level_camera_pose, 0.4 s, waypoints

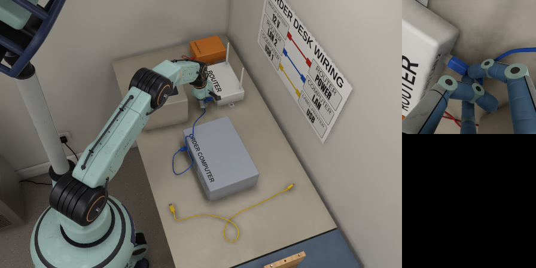R 32 1282 1046, 18 96 20, -92 23 -31, 14, tips 0 28 101, 9 2 135, -7 2 135. Base. Camera 1308, 1 83 56, 100 -1 0
R508821512518596520408523469014t500500500i500500500m500500500 B500500500

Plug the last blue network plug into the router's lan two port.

R509820512518596521409525467000i490498494m511498493
